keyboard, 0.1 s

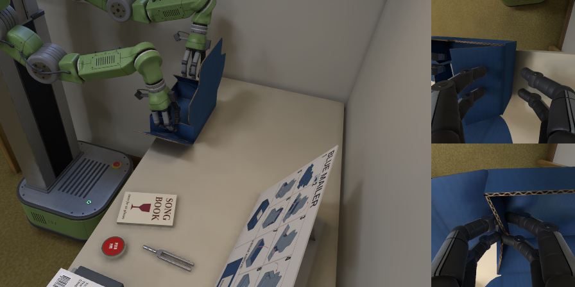R -103 759 926, 27 96 -3, 31 -6 95, 0, tips 18 -5 144, 18 8 142, -18 4 141, -18 -11 147. L -43 696 1155, -11 92 -36, 28 38 88, 49, tips 18 33 147, 18 -33 146, -18 -37 146, -18 32 146. Base. Camera 802, 4 67 74, 100 -6 0

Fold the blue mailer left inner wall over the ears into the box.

L> a3 f7 s7 i6 l2
